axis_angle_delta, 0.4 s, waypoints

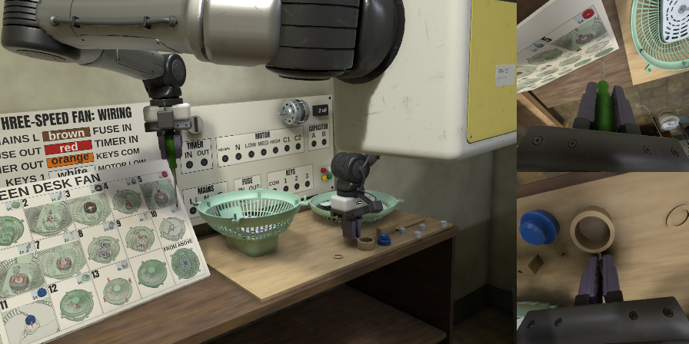R 382 -240 38, 0 0 -100, 7 100 0, 6. L 543 163 294, 0 0 -100, -56 -83 0, 19. Base. Camera -314 591 431, 77 -60 -20, -62 -78 -6

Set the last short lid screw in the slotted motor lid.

right position: -1.0 0.1 1.0; rotation: 0.01 0.83 -0.56 0.1; gripper: 0.7
left position: 0.0 0.0 0.0; gripper: 1.2
